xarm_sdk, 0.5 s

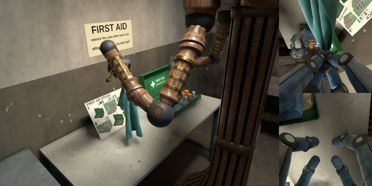R 398 -136 999, 0 0 -100, -49 87 0, 45, tips 0 -32 179, 32 0 179, 0 32 179, -32 0 179. L 513 282 1309, 22 -63 -74, 69 64 -34, 0, tips 0 9 181, 10 0 184, 1 -10 184, -9 0 183. Base. Camera -231 1122 1678, 56 -73 -40, -81 -59 -5
right.set_servo_cartesian([398.1, -136.3, 998.7, 179.7, -0.1, -150.5])
right.set_gripper_position(194)
right.move_thumb(0.0, -32.4, 178.7)
right.move_index(32.2, -0.3, 179.1)
right.move_middle(0.1, 31.9, 178.7)
right.move_ring(-32.2, 0.2, 179.0)
left.set_servo_cartesian([513.2, 281.6, 1309.2, -155.7, 35.3, 147.4])
left.set_gripper_position(0)
left.move_thumb(0.0, 9.1, 181.1)
left.move_index(9.6, 0.3, 183.6)
left.move_middle(0.5, -9.6, 183.6)
left.move_ring(-9.1, 0.1, 183.1)
base.move(0.0, 0.0, 0.0)

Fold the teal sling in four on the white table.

right.set_servo_cartesian([398.6, -135.8, 998.5, 179.5, 0.1, -150.5])
right.set_gripper_position(199)
right.move_thumb(0.0, -33.5, 178.7)
right.move_index(33.3, -0.3, 179.1)
right.move_middle(0.1, 33.4, 178.7)
right.move_ring(-33.3, 0.2, 179.0)
left.set_servo_cartesian([513.2, 281.2, 1309.8, -155.7, 35.3, 147.2])
left.move_thumb(0.0, -20.2, 161.0)
left.move_index(-35.6, 0.2, 152.2)
left.move_middle(0.2, 35.2, 153.0)
left.move_ring(35.8, -0.1, 152.2)
